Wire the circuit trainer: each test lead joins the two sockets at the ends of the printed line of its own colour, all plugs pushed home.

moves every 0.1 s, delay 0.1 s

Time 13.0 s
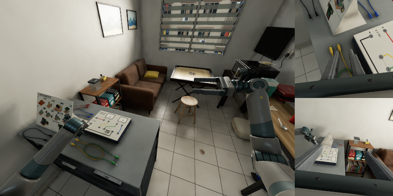C536 R567575384408517536536498593128e625619296 L374667365454581537555493584029e372631262

L487535504496487504500
L492520502498492503500
hold
hold
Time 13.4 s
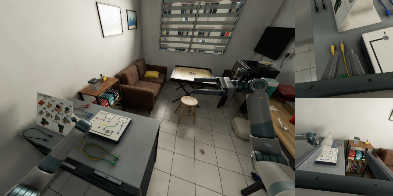C536 R567575384408516536536498593128e625619295 L370679366445580525541500591029e381635269

hold
hold
hold
hold
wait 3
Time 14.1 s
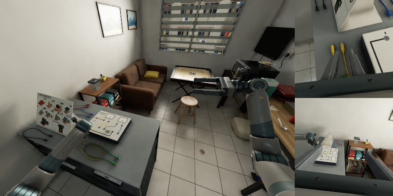C536 R567575384408516536536498593128e625619295 L370679366445580525542500591029e381635269

L490505501500499500500
L480512504500497500500
L475518506500496499500
L477521506500496499500
L485520503
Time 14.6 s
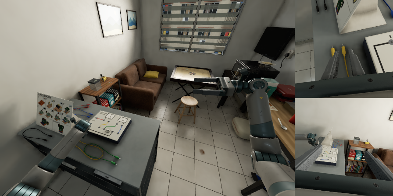C536 R567575384408516536536498593128e625619296 L365682368445580523539500592029e380635270

L492516501
L497509500
hold
hold
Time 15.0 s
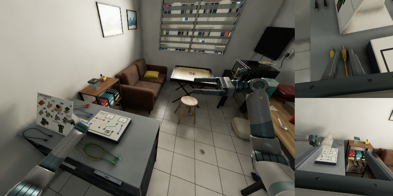C536 R567575384408516536536498593128e625619295 L361689369445580522537500593029e381635270

hold
L500500499
L500501499
L500503499
L500504499
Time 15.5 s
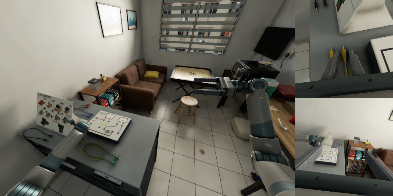C536 R567575384408516536536498593128e625619295 L361689369445580522537500593029e381635270

L500505499
L500505499500500501500
L499505499
L499505499
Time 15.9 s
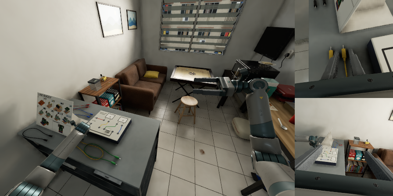C536 R567575384408516536536498593128e625619295 L361691369444580522537500593028e382635270

L499499499
hold
hold
hold
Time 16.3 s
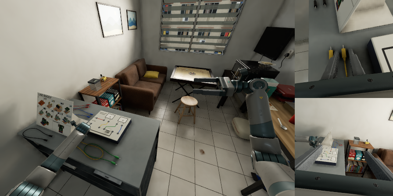C536 R567575384408516536536498593128e624619296 L361691369444580522537500593028e382635271

hold
hold
L499499499501500500472
hold
L500500498
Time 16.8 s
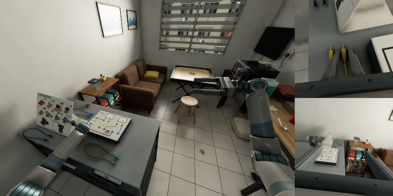C536 R567575384408516536536498593128e625619295 L361691369444580522537500593012e382635270

hold
hold
L500500499
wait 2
L500495499
L499490498501500499500
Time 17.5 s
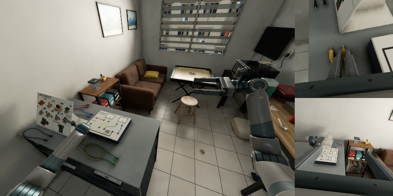C536 R567575384408516536536498593128e625619295 L361691369444580523537500593011e382636270

L499482499503499497500
L500478499506498494500
L501476499509496489500
L501475500511494486500
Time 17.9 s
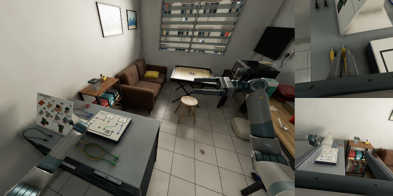C536 R567575384408516536536498593128e625619295 L361686369446581525536496593011e380635268

L502474501512493483500
L504475502512492482500
L506475503511492482500
L508476504510492482500
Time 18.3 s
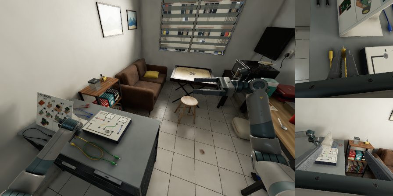C536 R567575384408516536536498593128e625619295 L362678369460586533526477594011e376634264

L510477505510492482500
L512479506509492481500
L514481507509492481500e509505504
L515483508508491480500
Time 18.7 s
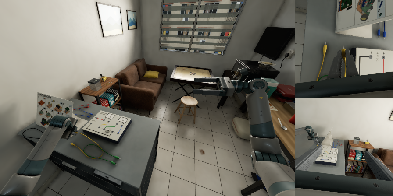C536 R567575384408516536536498593128e625619295 L365670371476588540510461592011e376634263

L517486509507491480500
L518488510506492480500
L520491511506492480500
L521493511505492480500
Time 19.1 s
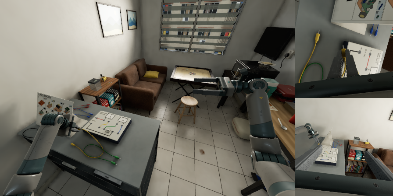C536 R567575384408516536536498593128e625620295 L371665375493588546490453588011e379637264

L521495511504492480500
L521496511503492479500
L521498512503492479500e519507513
L521499512503493479500e520506513
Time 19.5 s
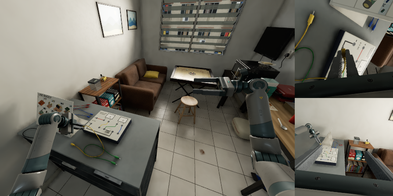C536 R567575384408516536536498593128e625620295 L378663379510585551470454583011e384639267

L521500512502493479500
L521500511501493479500
L522501511500493479500
L521502511499494479500
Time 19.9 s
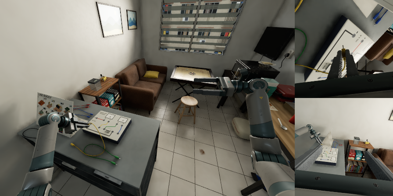C536 R567576384408517536536498593128e625620295 L386663384527579555451462579011e391641271

L521503511498494478500
L520505511498494478500
L519508510497495478500
L517511509497495479500
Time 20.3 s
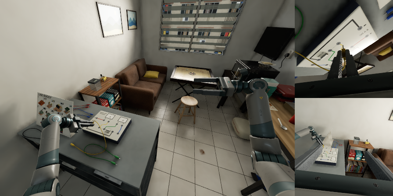C536 R567576384408516536536498593128e625620295 L394665388545570556436481575011e397641276

L512512506497496482500
L507511503497497486500
L503506501498498491500
hold
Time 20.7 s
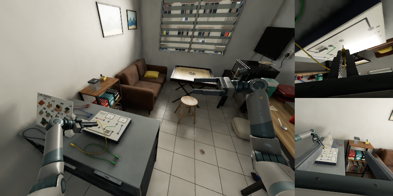C536 R567576384408516536536498593128e625620295 L398669391556562556431497572011e399641278

L500500499500500499500
hold
hold
L500504499
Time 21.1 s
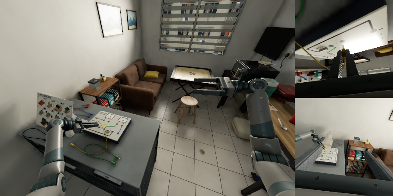C536 R567576384408516536536498593128e625620295 L398670391557560556431500572011e399641279

L500508500
L500510500
L500509499
L500507499
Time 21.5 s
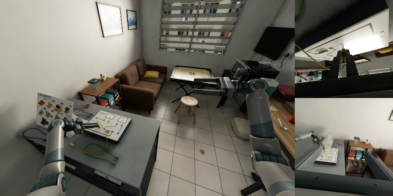C536 R567576384408516536536498593128e625620295 L398673391558560555431500572011e400641279

L500506499
L500504499
hold
hold
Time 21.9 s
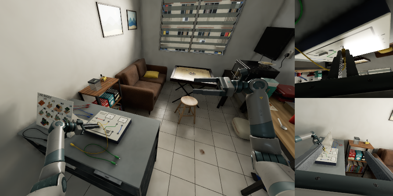C536 R567575384408516536536498593128e625620296 L398674391558560556431500572011e400641279

hold
L500505499
L500508498
L500510498
L500511498
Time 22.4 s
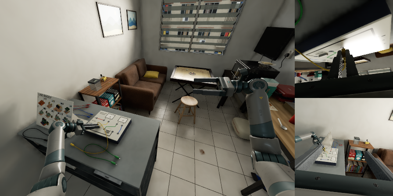C536 R567576384408516536536498593128e624620295 L398675391558560556431500572011e400641279

L500514497
L500514497
L500513497
hold
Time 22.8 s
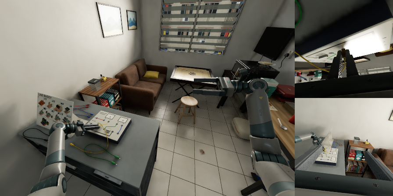C536 R567576385408516536536498593128e624620296 L398677392558558557431499572011e400641279

hold
hold
L500506498499500501500e504502502
L500500499500500500513
L501499499
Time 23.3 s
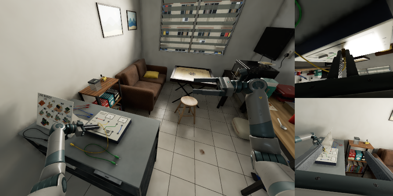C536 R566576385408516536536498593128e624620296 L398677392558558557431499572011e400641280

hold
L500495498
hold
hold
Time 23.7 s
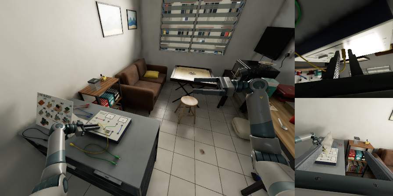C536 R567575384408517536536498593128e625619295 L399677391558558557431499572024e401642278

hold
hold
hold
hold
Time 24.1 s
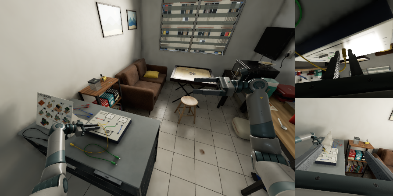C536 R567575384408516536536498593128e625619295 L399676391558558557431499572024e401642278

hold
hold
L492491491500500500504
L484484484
L479480480498497500500
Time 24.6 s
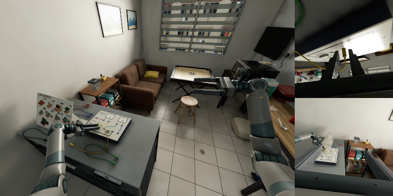C536 R567575384408516536536498593128e625619295 L397675390558558557431499572028e401642278

L480483480495493500500
L484487483491488500500
L485489485488485501500
L486491486487482501500
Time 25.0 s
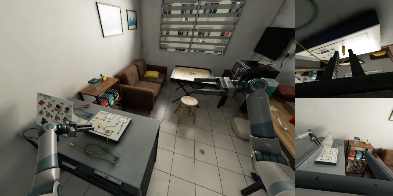C536 R567575384408516536536498593128e625619296 L391670384552562558424504565028e398644273

L486492486487481501500e506505495
L486494485487480501500e508506496
L485494485488480501500
L485495485489480501500
